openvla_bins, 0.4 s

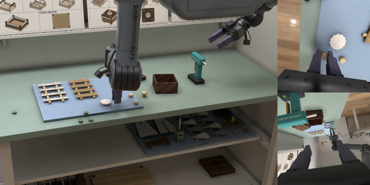R 346 -227 1882, -84 55 -6, 34 43 -83, 70. L -92 27 1741, -7 88 47, -35 -46 82, 19. Base. Camera 1630, 4 -90 -44

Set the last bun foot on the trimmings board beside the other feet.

128 128 128 128 128 128 190 139 142 136 124 129 124 0 128 128 128
